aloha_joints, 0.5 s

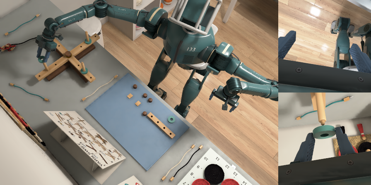R joints 103 71 -95 53 -79 61 -19, 576 -629 1008, 64 -2 -77, 2 100 -1, 43. L joints 126 91 -91 135 -63 114 -130, 248 343 1030, -1 0 -100, 0 -100 0, 110. Torso joints 322. Base. Camera 1019 303 2370, -38 -23 -89, -57 82 3
[2.203, 1.583, -1.591, 2.358, -1.103, 1.997, -2.262, 1.00, 1.805, 1.237, -1.662, 0.932, -1.386, 1.060, -0.330, 0.39, 0.322, 0.000, 0.000, 0.000]

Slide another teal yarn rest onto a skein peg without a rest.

[2.203, 1.582, -1.591, 2.358, -1.103, 1.997, -2.261, 1.00, 1.732, 1.259, -1.665, 0.961, -1.360, 0.985, -0.337, 0.30, 0.322, 0.000, 0.000, 0.000]
